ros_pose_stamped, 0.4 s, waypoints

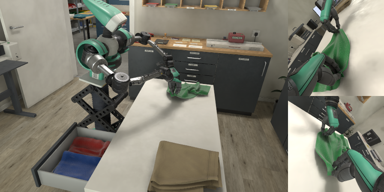R 549 46 839, 13 1 -99, 40 91 6, 2, tips 13 33 125, 22 50 125, 1 50 127, -12 47 121, -28 49 109. L 500 244 801, 7 0 -100, -69 72 -5, 0, tips 16 -36 124, 23 -53 124, 7 -50 127, -13 -47 122, -28 -49 109. Base. Camera 785 -1302 1520, -29 84 -47, 94 33 2
right_pose: {position: {x: 0.5492, y: 0.0463, z: 0.8395}, orientation: {x: 0.206, y: 0.976, z: 0.018, w: 0.064}}
right_gripper: {position: 0.0021}
right_thumb: {thumb_x: 0.0127, thumb_y: 0.0332, thumb_z: 0.1250}
right_index: {index_x: 0.0225, index_y: 0.0501, index_z: 0.1254}
right_middle: {middle_x: 0.0013, middle_y: 0.0505, middle_z: 0.1272}
right_ring: {ring_x: -0.0124, ring_y: 0.0472, ring_z: 0.1212}
right_little: {little_x: -0.0275, little_y: 0.0486, little_z: 0.1093}
left_pose: {position: {x: 0.4999, y: 0.2443, z: 0.8007}, orientation: {x: -0.372, y: 0.928, z: -0.013, w: 0.034}}
left_gripper: {position: 0.0003}
left_thumb: {thumb_x: 0.0159, thumb_y: -0.0359, thumb_z: 0.1239}
left_index: {index_x: 0.0225, index_y: -0.0528, index_z: 0.1239}
left_middle: {middle_x: 0.0066, middle_y: -0.0496, middle_z: 0.1266}
left_ring: {ring_x: -0.0127, ring_y: -0.0470, ring_z: 0.1218}
left_little: {little_x: -0.0278, little_y: -0.0492, little_z: 0.1095}
base: {forward: 0.0000, left: 0.0000, turn_left: 0.000}

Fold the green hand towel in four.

right_pose: {position: {x: 0.5395, y: 0.0374, z: 0.8792}, orientation: {x: 0.262, y: 0.961, z: 0.031, w: 0.080}}
right_gripper: {position: 0.0000}
right_thumb: {thumb_x: 0.0192, thumb_y: 0.0698, thumb_z: 0.1082}
right_index: {index_x: 0.0190, index_y: 0.0335, index_z: 0.1173}
right_middle: {middle_x: 0.0053, middle_y: 0.0377, middle_z: 0.1203}
right_ring: {ring_x: -0.0124, ring_y: 0.0480, ring_z: 0.1211}
right_little: {little_x: -0.0274, little_y: 0.0485, little_z: 0.1093}
left_pose: {position: {x: 0.4990, y: 0.2413, z: 0.8456}, orientation: {x: -0.396, y: 0.916, z: -0.021, w: 0.057}}
left_gripper: {position: 0.0000}
left_thumb: {thumb_x: 0.0191, thumb_y: -0.0673, thumb_z: 0.1090}
left_index: {index_x: 0.0197, index_y: -0.0409, index_z: 0.1187}
left_middle: {middle_x: 0.0048, middle_y: -0.0376, middle_z: 0.1203}
left_ring: {ring_x: -0.0127, ring_y: -0.0467, ring_z: 0.1217}
